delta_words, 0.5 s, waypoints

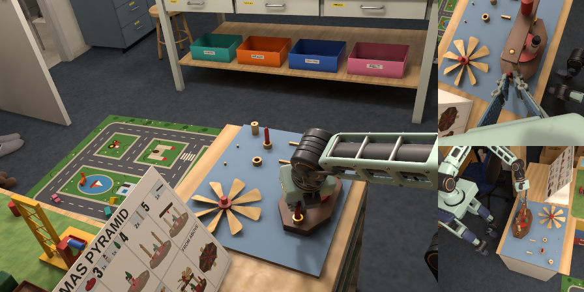R 86 681 652, -5 88 47, 99 0 11, 13. Camera 788, -9 60 80, 99 14 0

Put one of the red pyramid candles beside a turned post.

R right 1 down 18 close 13
